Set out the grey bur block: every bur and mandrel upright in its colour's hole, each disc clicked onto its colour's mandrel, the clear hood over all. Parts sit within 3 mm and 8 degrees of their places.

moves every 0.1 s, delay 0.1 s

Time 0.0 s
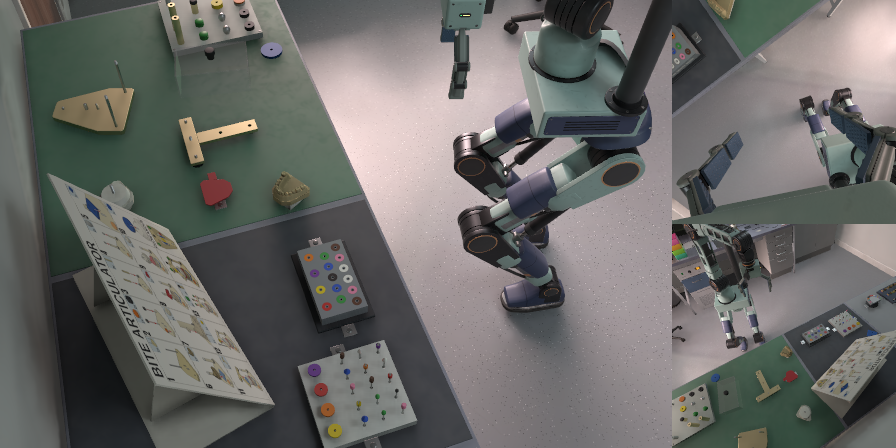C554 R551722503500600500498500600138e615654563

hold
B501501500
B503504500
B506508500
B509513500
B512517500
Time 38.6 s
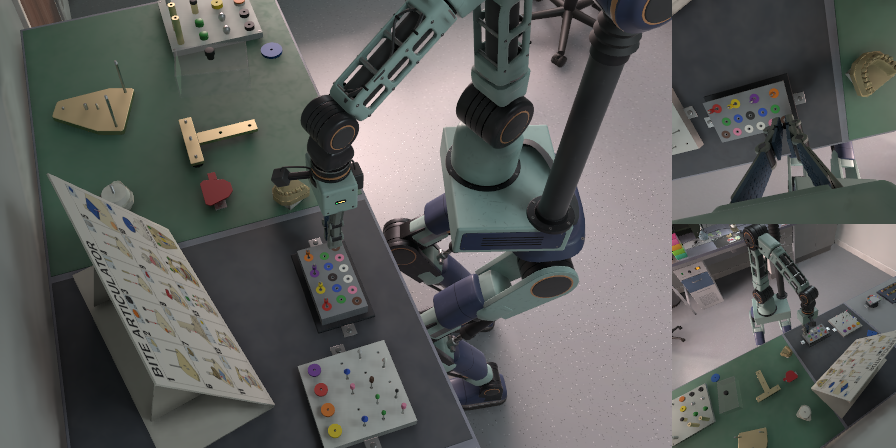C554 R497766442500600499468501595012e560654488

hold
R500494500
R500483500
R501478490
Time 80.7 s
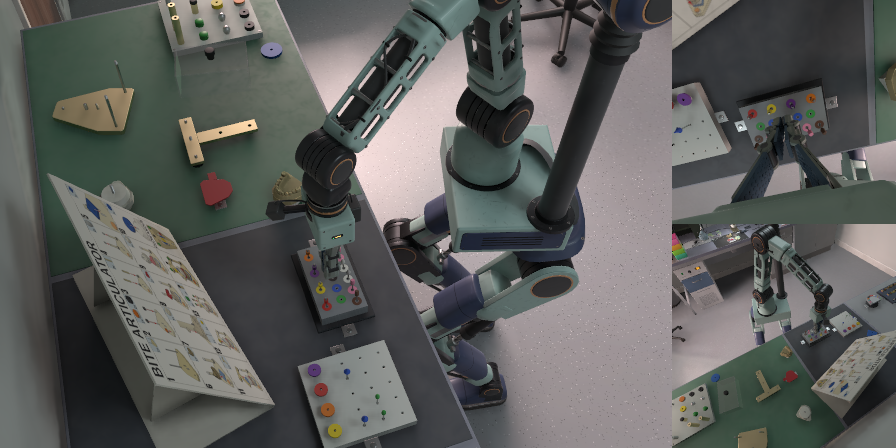C554 R496767426500600500468500595004e552656479

hold
hold
R500500500500500500510
R500500500500500500506
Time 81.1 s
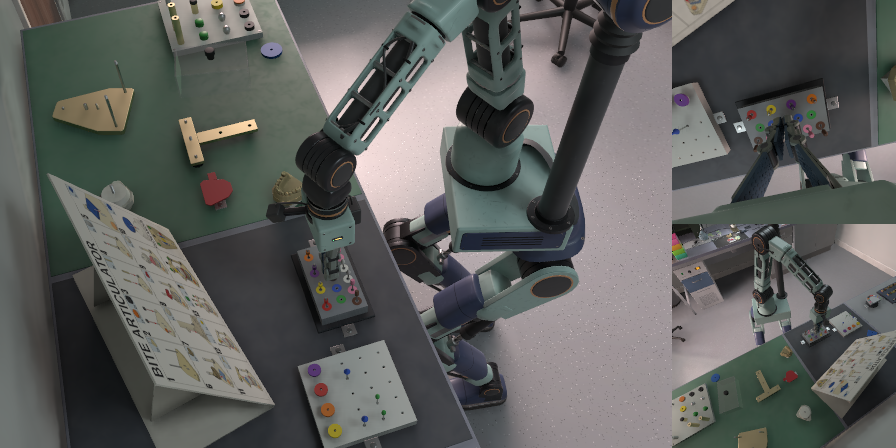C554 R496768426500600500468500595006e552656479

hold
hold
R500495500
R500484500
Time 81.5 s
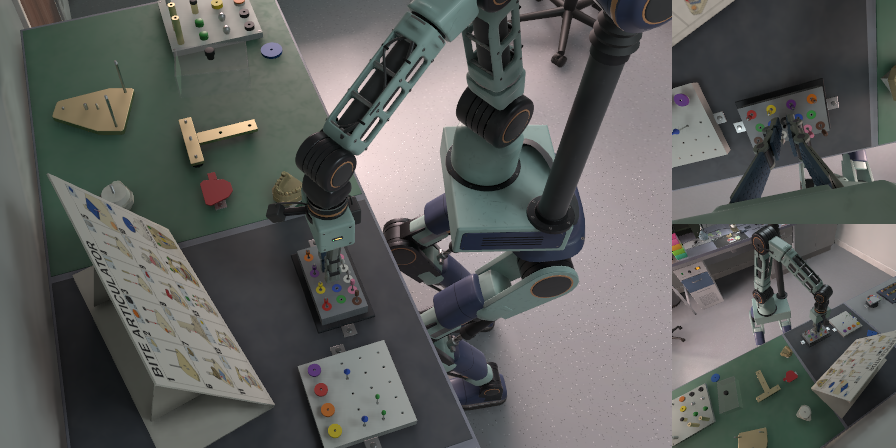C554 R496767426500600500468500595012e553656480

R501477494
R502477483
R503485469500500500505
R504495458e491507478
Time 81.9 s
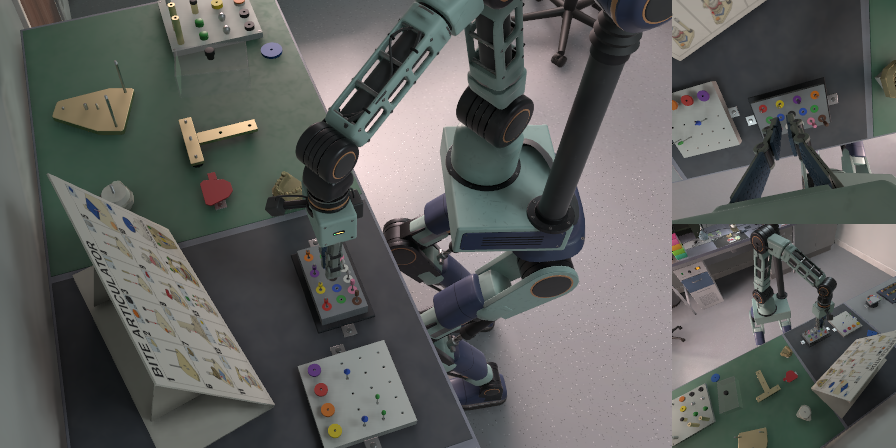C554 R497758419500600500468500595014e553656479

R505501451
R505503448499500500500
R505503450
R505502451
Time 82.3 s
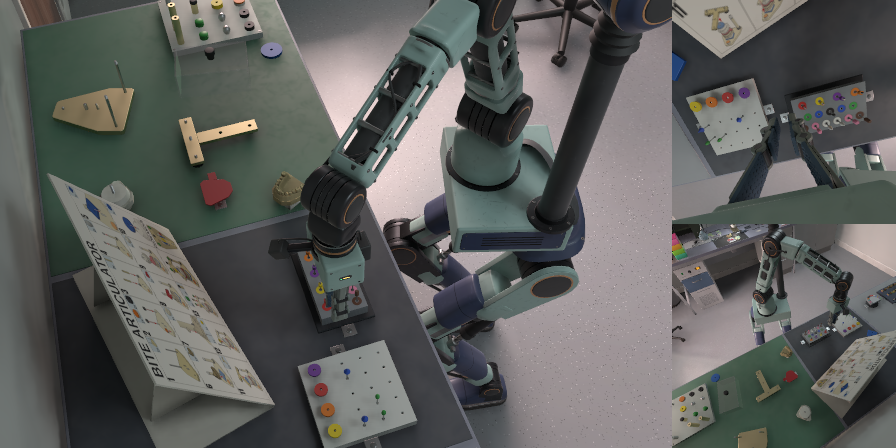C554 R500759397500600500468500595017e548662466

R505504455
R504507461
R503510473
R501512486
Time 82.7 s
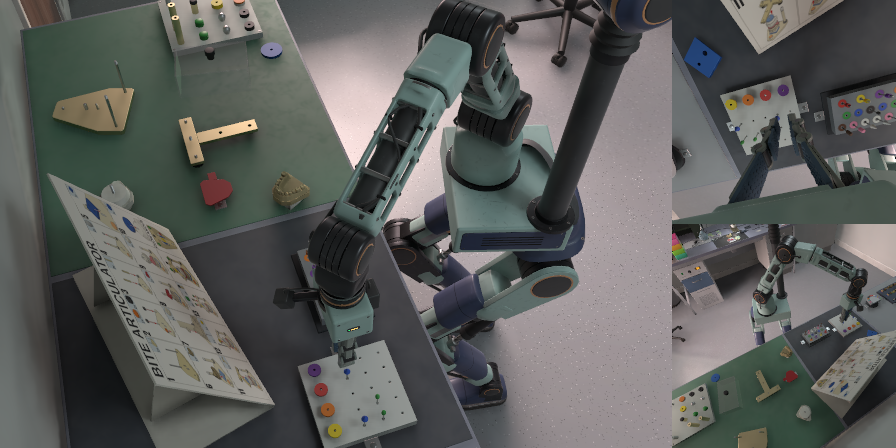C554 R503761380500600500468500595017e544668455

R500510496
R500505500
hold
R500500500
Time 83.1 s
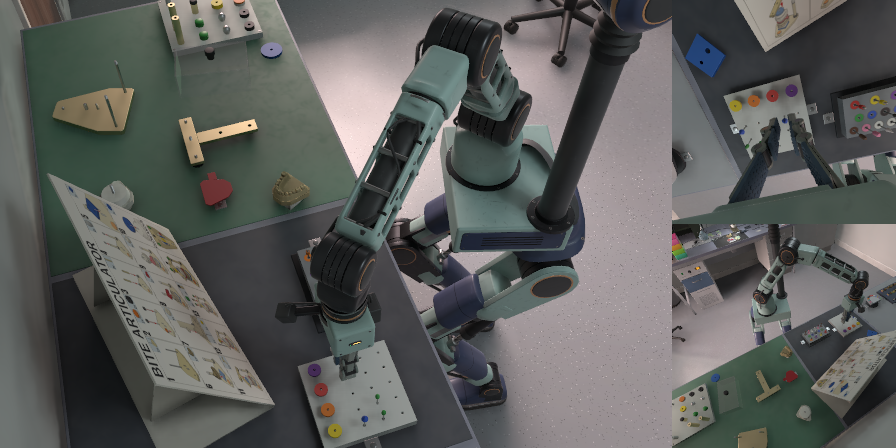C554 R503764379500600499468501595017e543669454

hold
R500502500
R499507500
R499511500
R499512501
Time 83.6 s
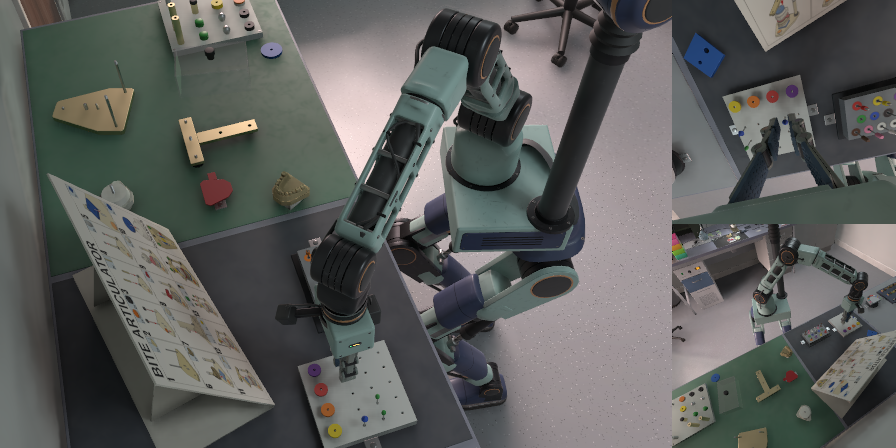C554 R503767379500600499468501595017e543670453

R500509501
R500505500
hold
R500501500
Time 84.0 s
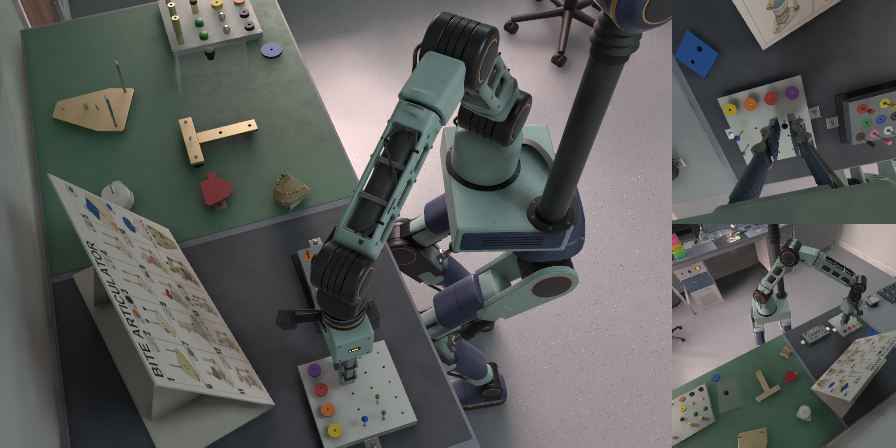C554 R502770379500600499468501595017e542670452

R500500500500500500491
hold
hold
hold
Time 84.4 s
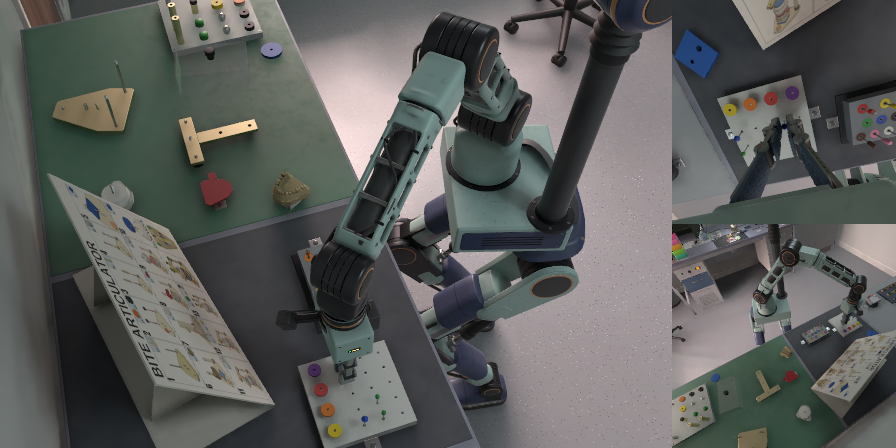C554 R502770379500600499468501595010e542670452

R500500500500500500497
hold
R500499500
R500491500
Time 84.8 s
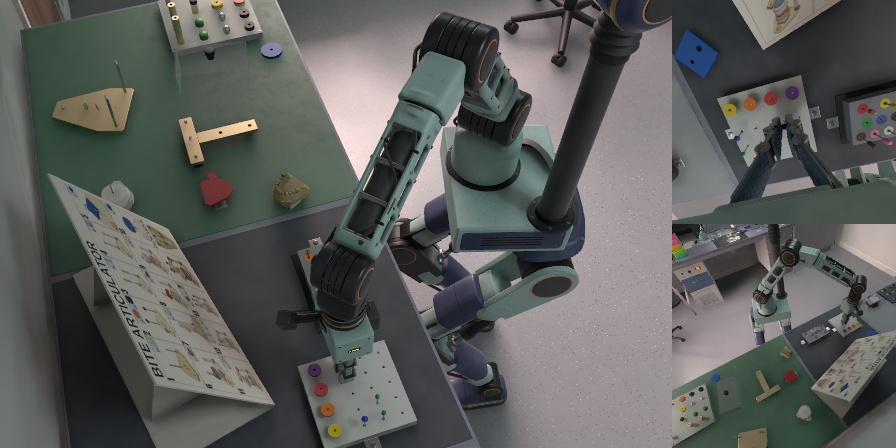C554 R502770379500600499468501595009e542670452

R500481500
R500469501
R499462504
R497467521
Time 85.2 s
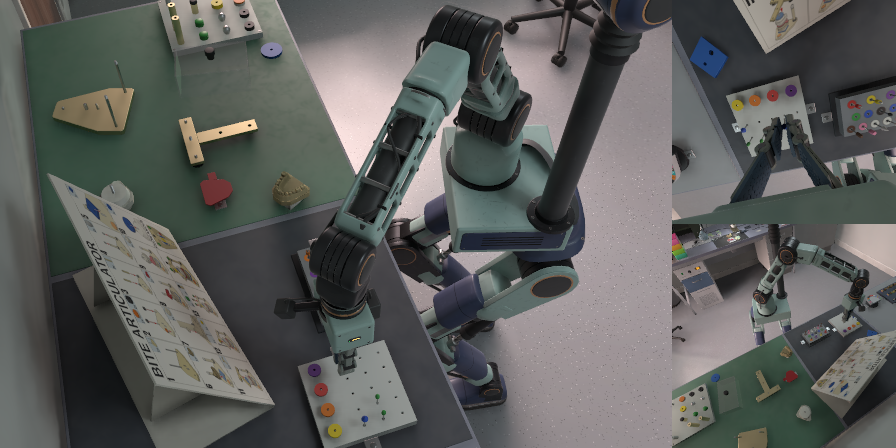C554 R502757380500600499468501595009e544667456

R495479539
R494490550
R494497553501500500500
R494500554
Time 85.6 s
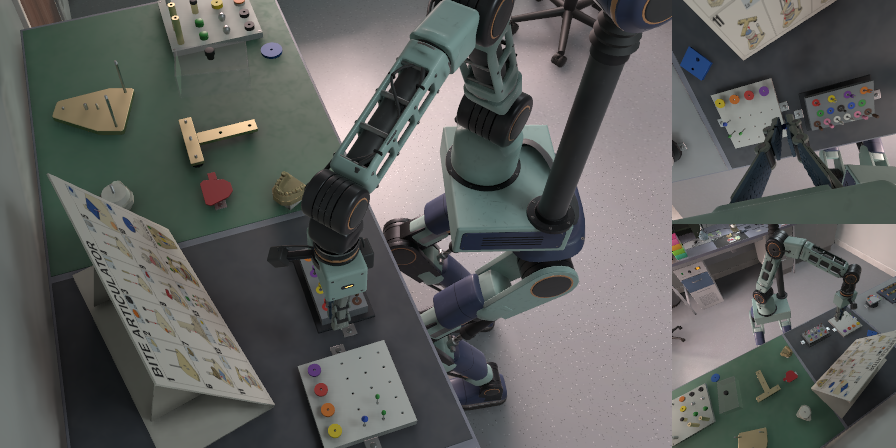C554 R499752400500600499468501595009e549660470

R493500553
R493500555
R494501552
R495508544
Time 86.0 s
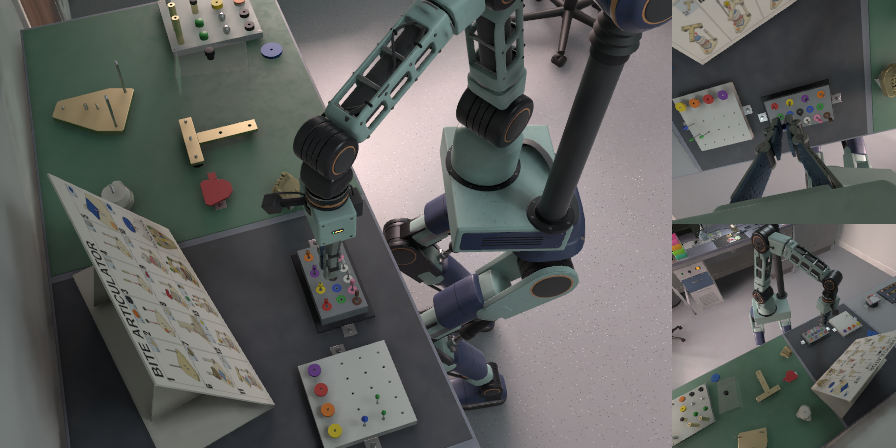C554 R496752423500600499468501595009e556655482

R496516532
R498519516
R499516505
R500509501
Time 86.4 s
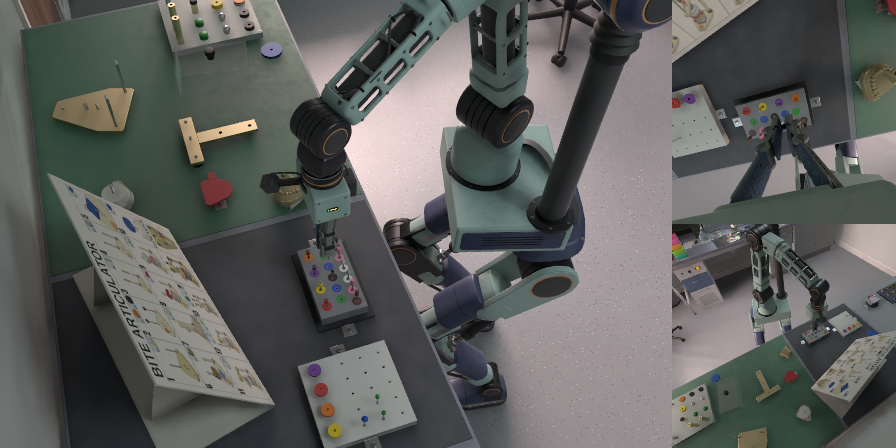C554 R494759432500600499468501595009e557655484

hold
hold
R500500499
hold
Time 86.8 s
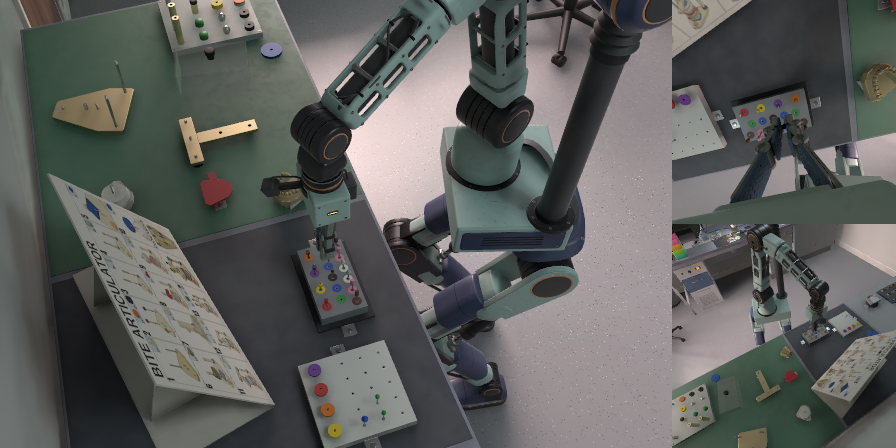C554 R494760432500600500468500595009e556655484

hold
R499504500
R499509500500500499500
R499511501
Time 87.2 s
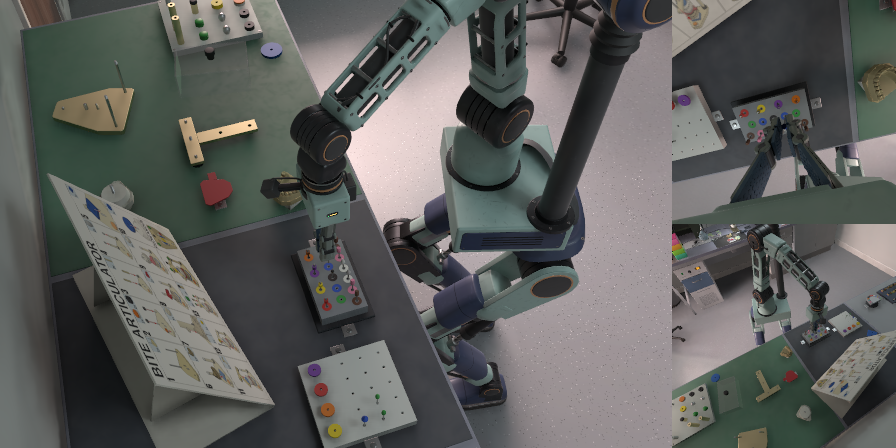C554 R494761432500600500468500595009e555655483

R500511501
R501510500
R500510499
R500509500
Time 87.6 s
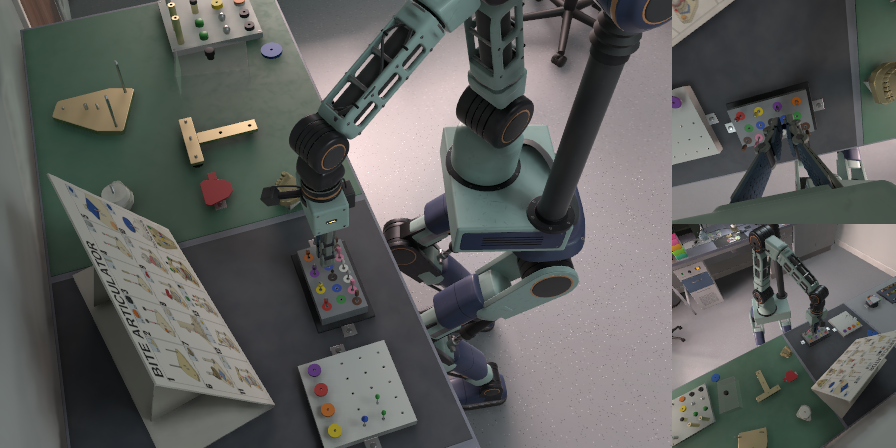C554 R494766432501600500468501595009e554656482

R500508500
hold
hold
hold
R500501500500500500505
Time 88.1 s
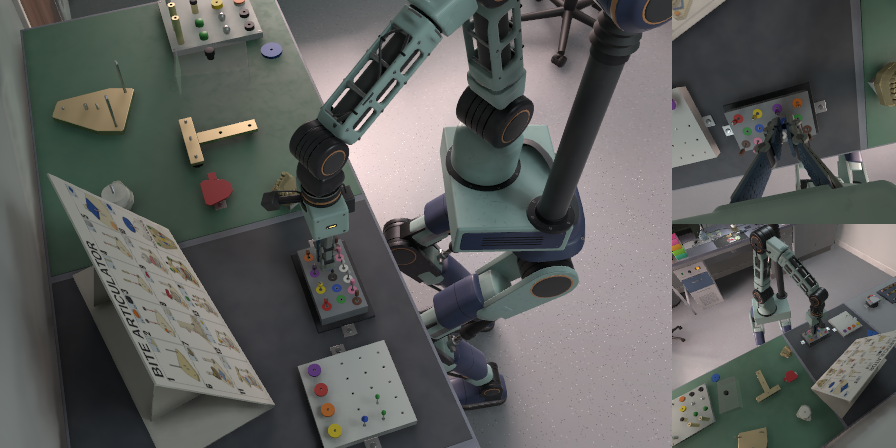C554 R494768432501600500468501595009e553656481

hold
hold
hold
R500493500
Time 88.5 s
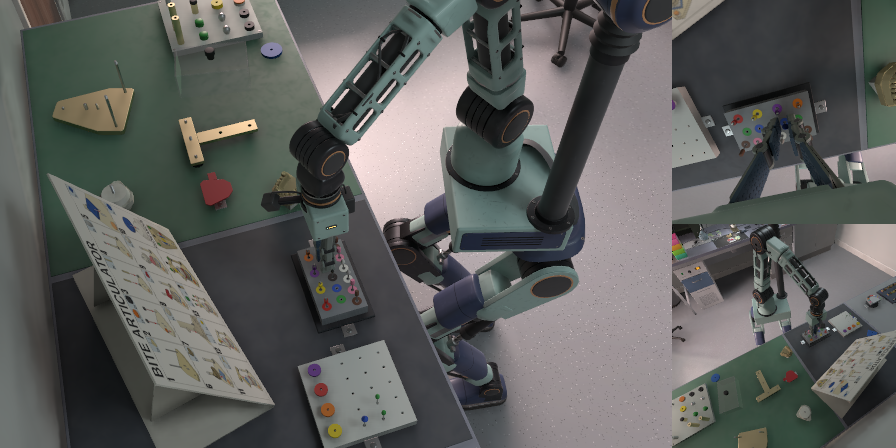C554 R494768432501600500468501595014e553656481

R500481500
R502475492
R506477478
R511485464
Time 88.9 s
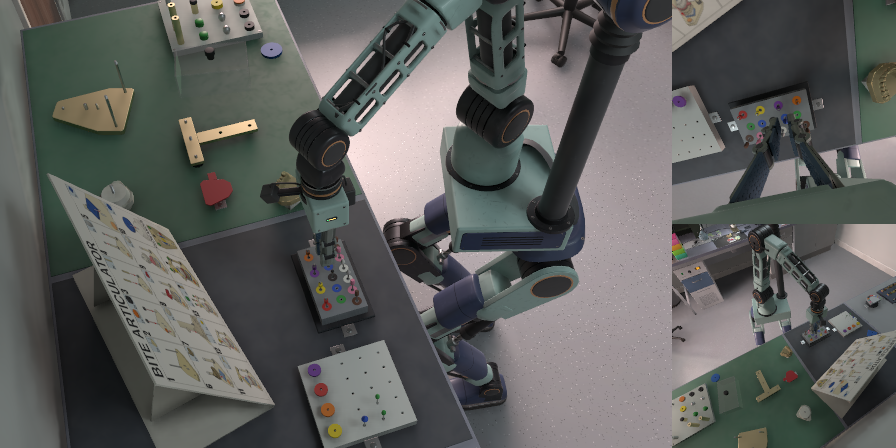C554 R495760430500600499468501595014e555655482

R514494453
R515501448
R515503445
R515502446499500501500e493510471
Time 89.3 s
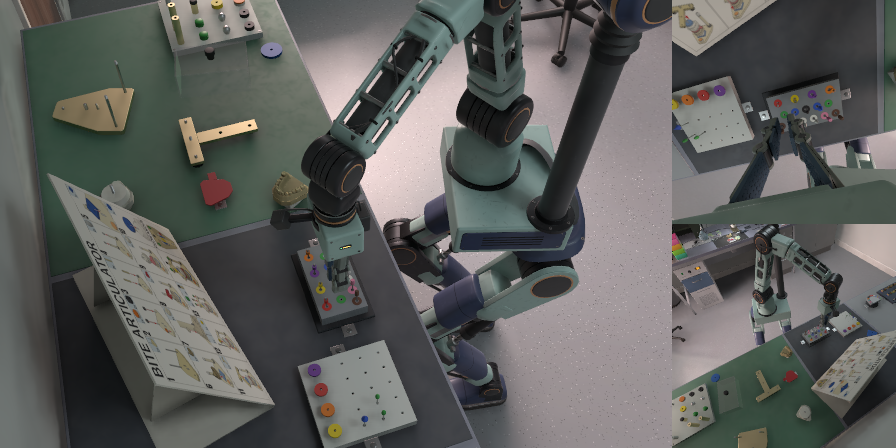C554 R502758409501600500468500595014e551659472

R515502448
R516502446
R515502446
R515503449
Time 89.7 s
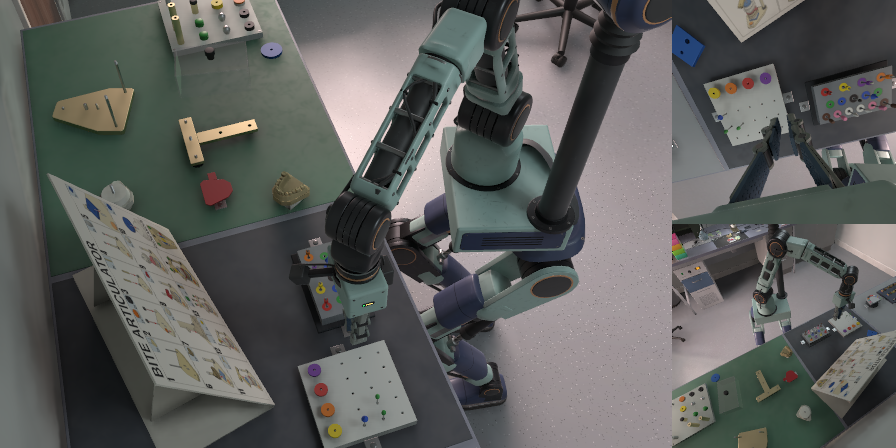C554 R509759386500600500468500595014e548665458

R513506457
R509509469
R505513483
R501511494
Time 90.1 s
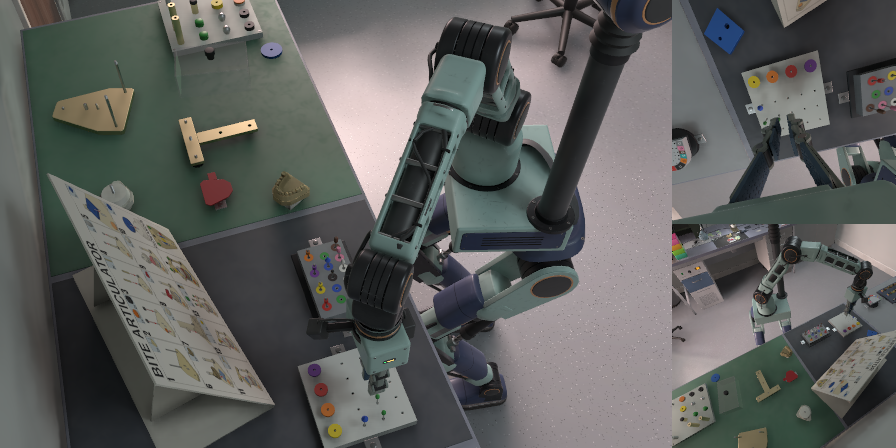C554 R515762369500600500468500595014e547671448

R500506499
hold
hold
hold
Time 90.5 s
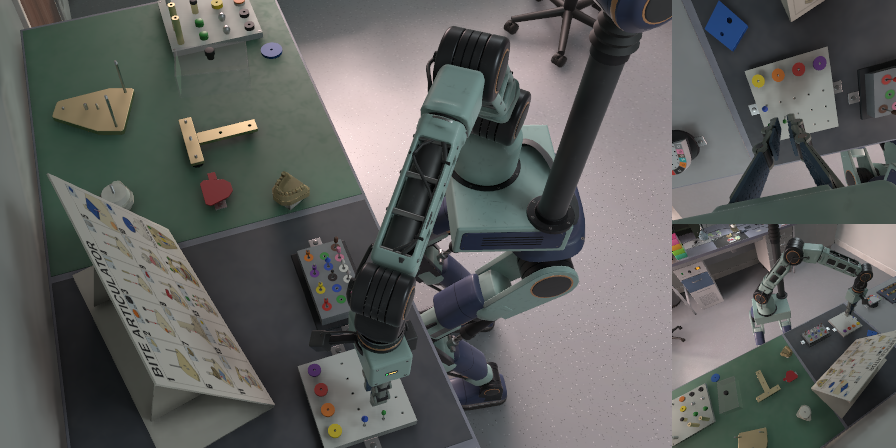C554 R515764369500600499468501595014e546672448

R500504500
R500508500
R500510500
R500510501
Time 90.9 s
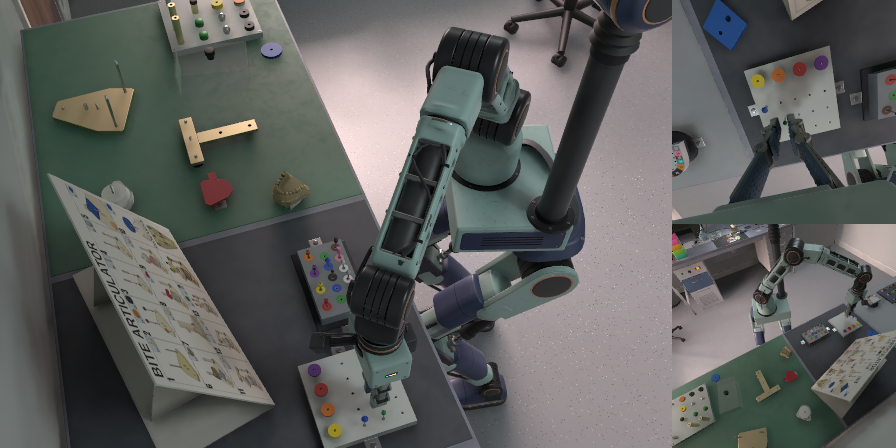C554 R515767368500600499468501595014e546672447

R500507500
R499504500
hold
hold
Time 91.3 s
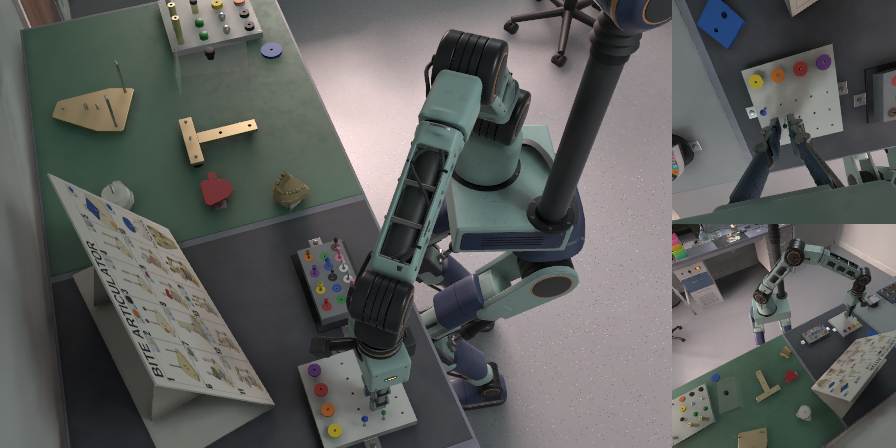C554 R515769369500600499468501595014e546672447

R500500500500500500486
hold
hold
hold
hold
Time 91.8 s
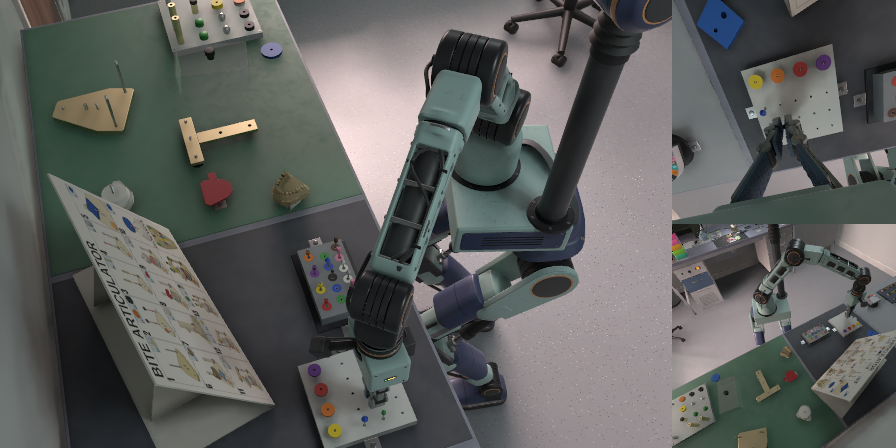C554 R515769369500600499468501595006e546672447

hold
R501498500
R501491500
R500482500
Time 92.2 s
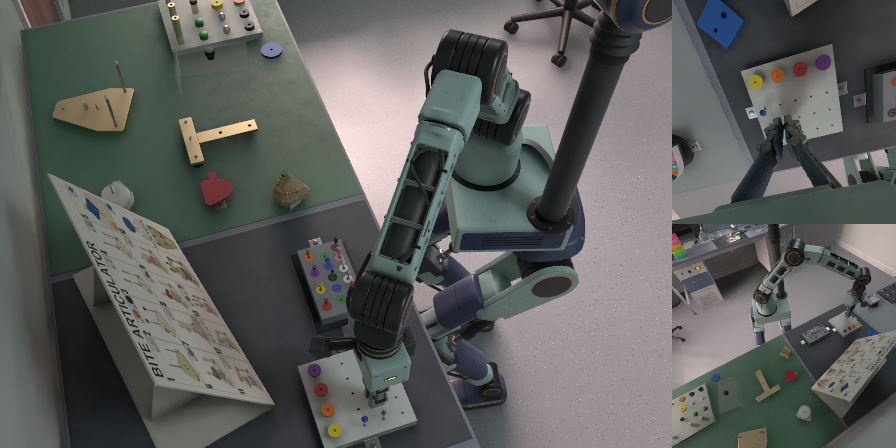C554 R515768369500600499468501595006e546672447

R500471500
R499465503
R495468518
R490477534
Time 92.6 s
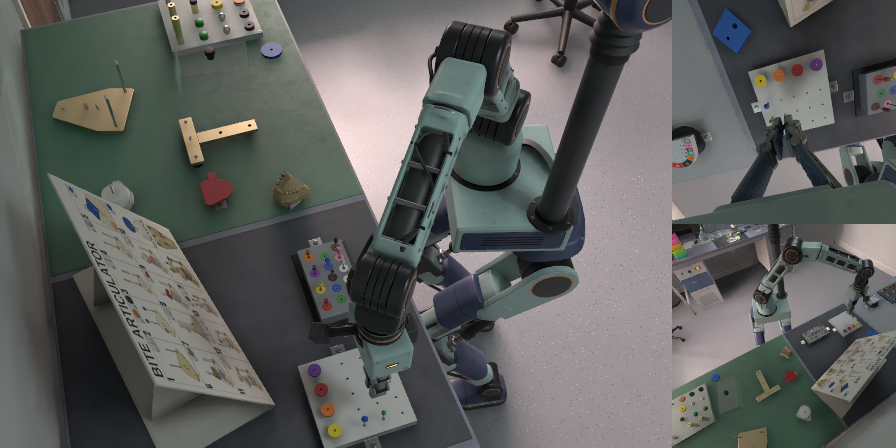C554 R514756370500600499468501595006e548668452

R486487545
R486496549
R486500549
R485500551
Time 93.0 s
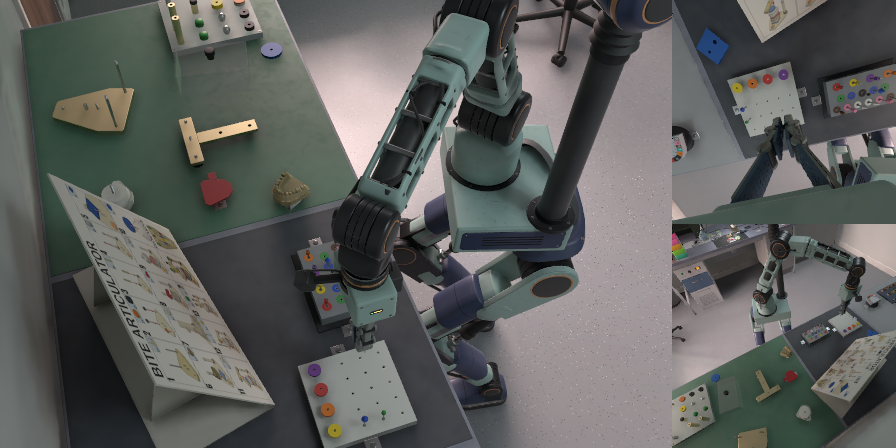C554 R508751389500600499468501595006e551660467

R485500550
R485500550
R486500551
R486500551501500499500
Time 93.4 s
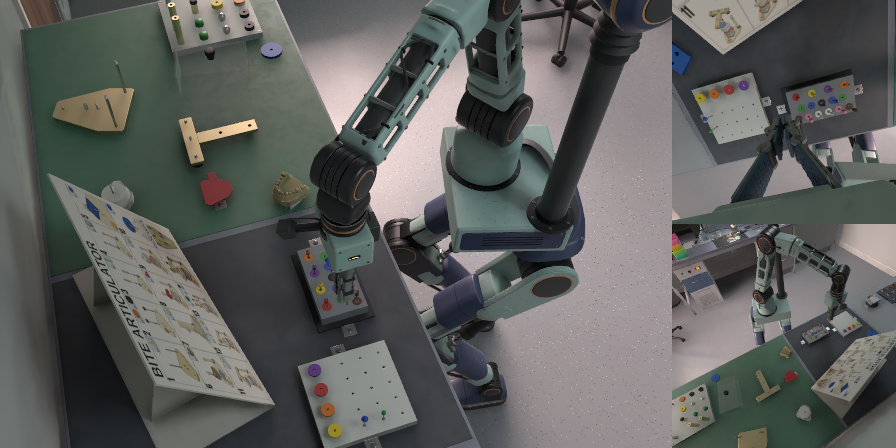C554 R501751411500600499468501595005e555656479

R486500549
R486502547
R489509540
R492516529
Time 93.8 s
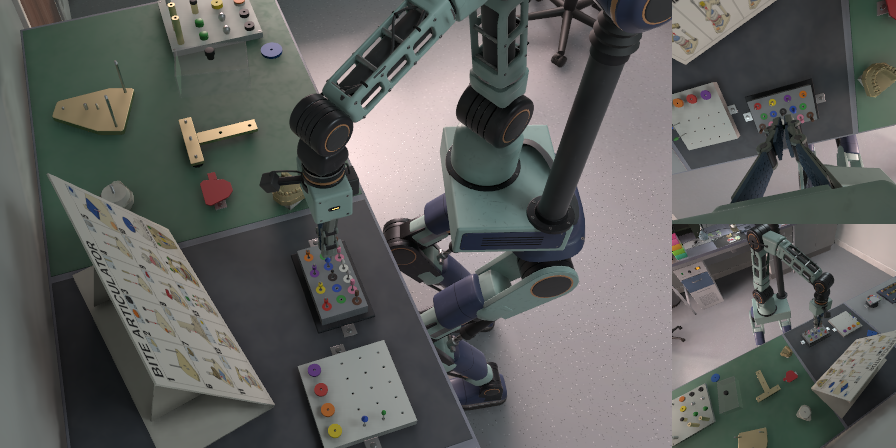C554 R494752432501600499468502595005e558654486

R496518513
R499515504
R500509500
R500503500
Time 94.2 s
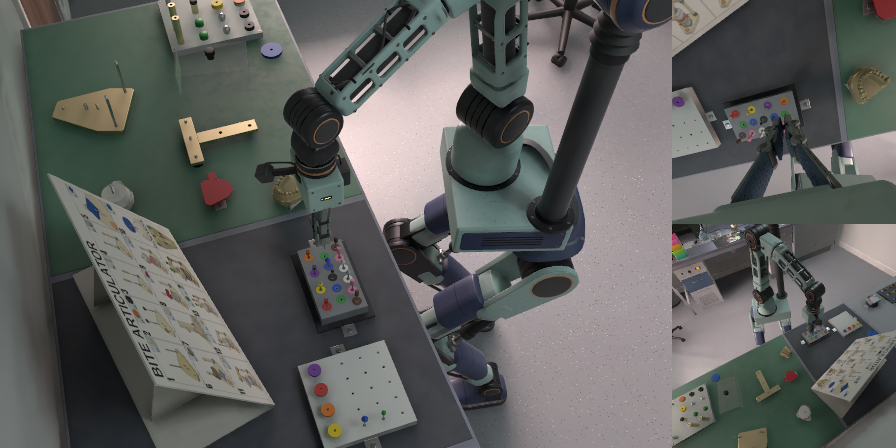C554 R492759438501600499468501595005e557655485

hold
hold
R500504500
R500509500501500501500
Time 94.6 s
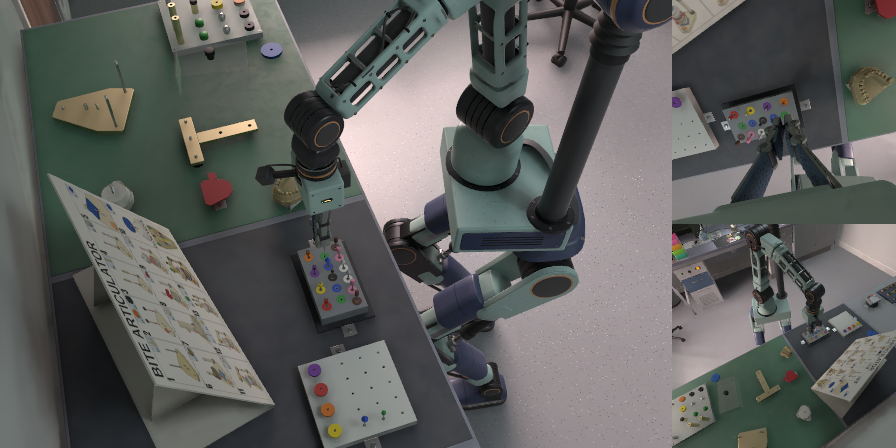C554 R492760438501600499468501595005e557655485

R500511500
R500510499
R500510500
R500510500
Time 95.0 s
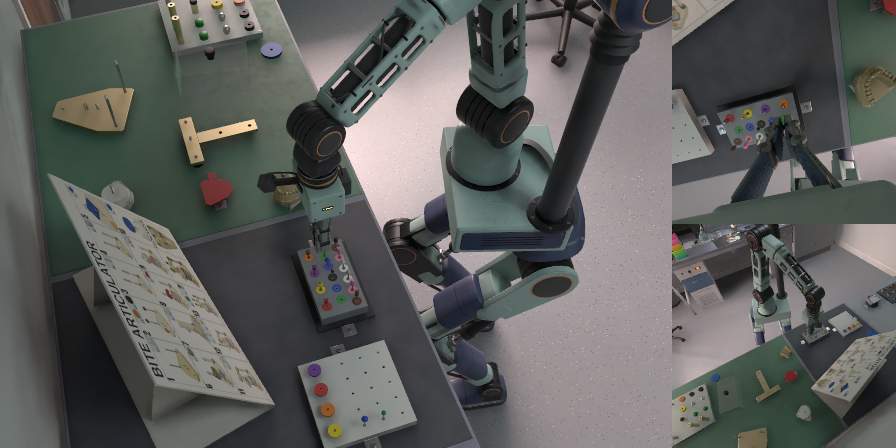C554 R492764438500600500468500595005e555655484

R500509500
R500507500
R500504500
hold
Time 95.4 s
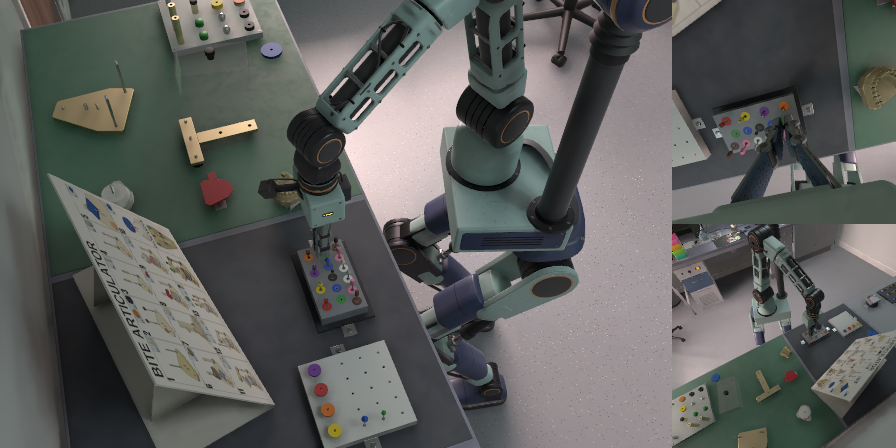C554 R492768438500600500468500595005e554655483

hold
R500500500500500500510
R500500500500500500506
hold
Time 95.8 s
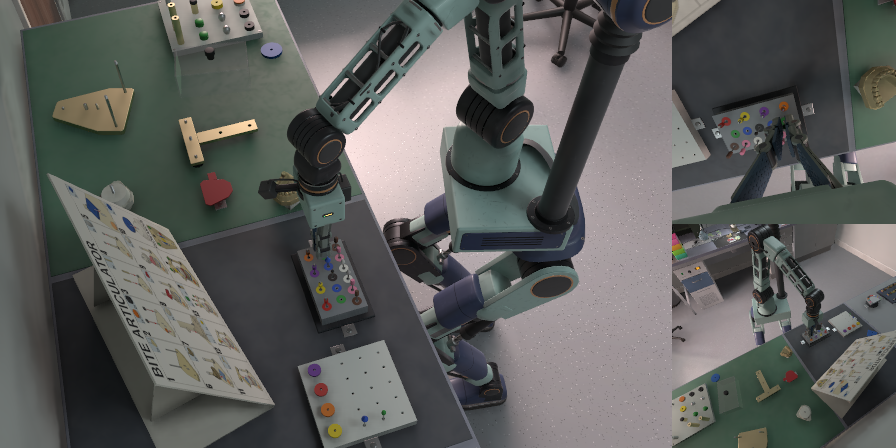C554 R492768438500600500468500595012e554655483

hold
R500498500
R500490500
R501481498
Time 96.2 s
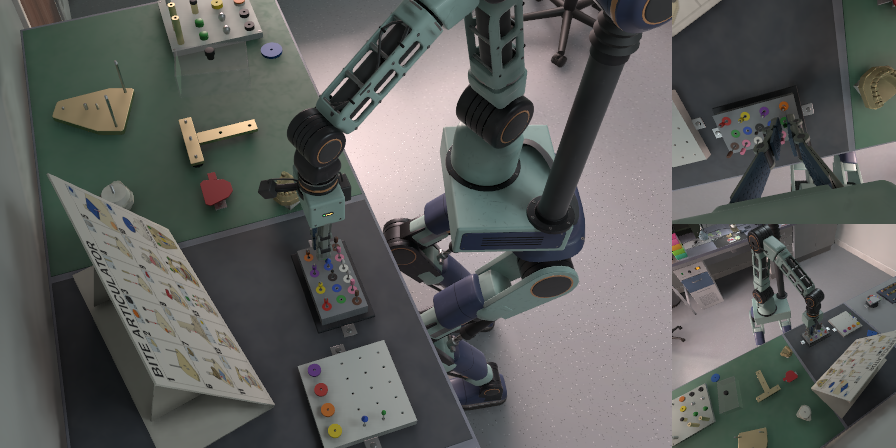C554 R492766438500600500468500595012e555655484

R502477489
R504479476
R506489463
R508498455500500500505
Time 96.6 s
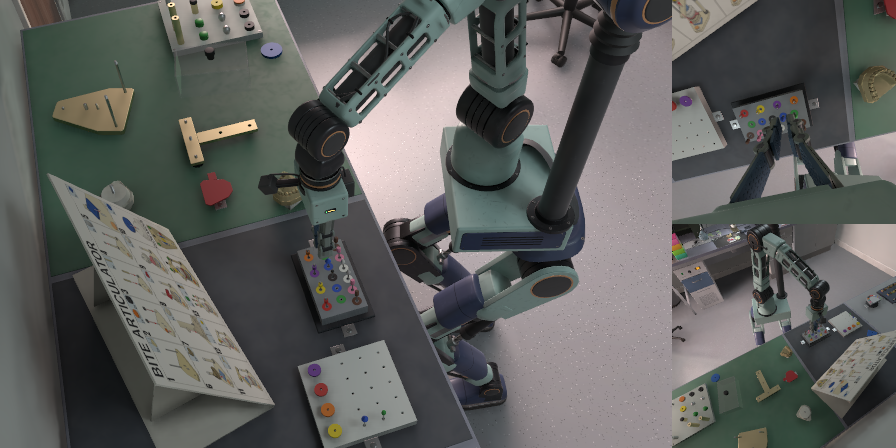C554 R494757428499600500468500595012e555655482

R509502450
R509501450499500500500
R509501450e490510474
R509502451e492511472
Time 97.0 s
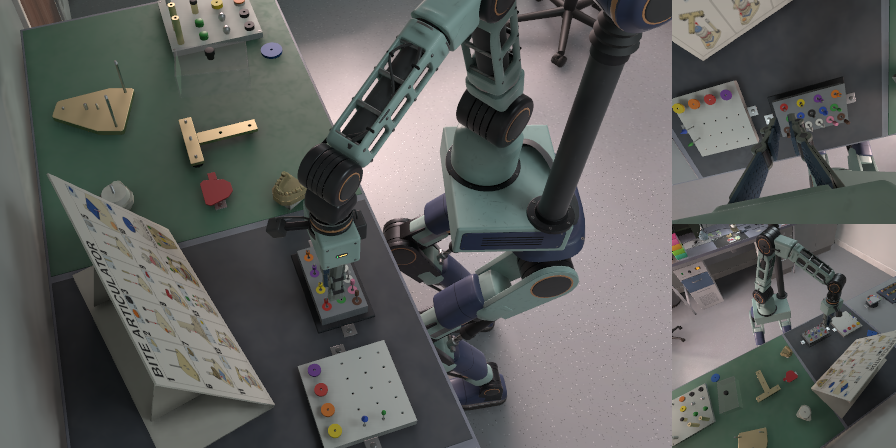C554 R499758407500600500468500595017e550659472

R510502450
R509502450
R509501452
R509501451
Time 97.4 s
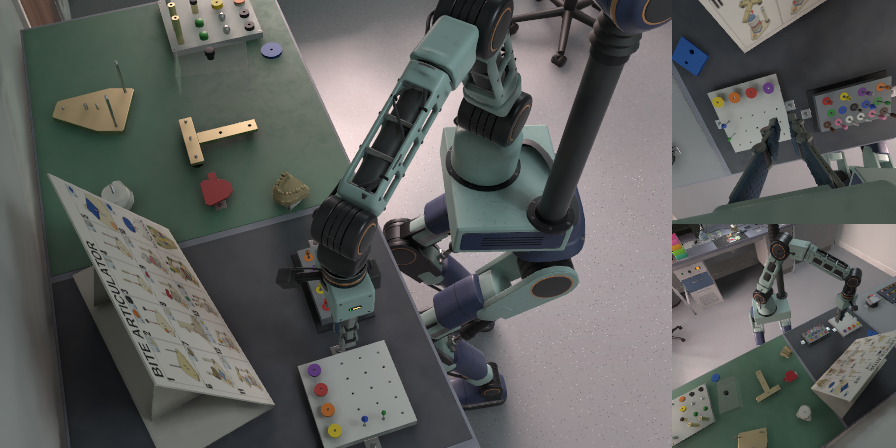C554 R504759385500600500468500595017e546665458

R509502450
R509503452
R508504458
R506507467
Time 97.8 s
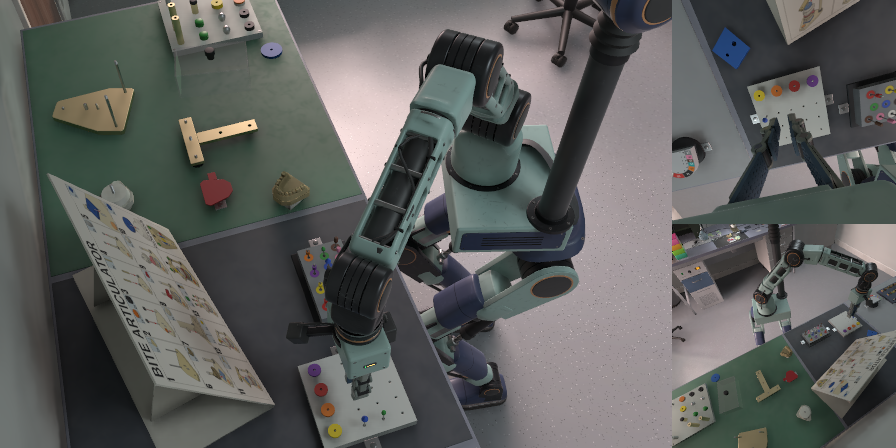C554 R508760365500600500468500595017e544675444

R503511480
R501512492
R500507498
R500502500499500500500
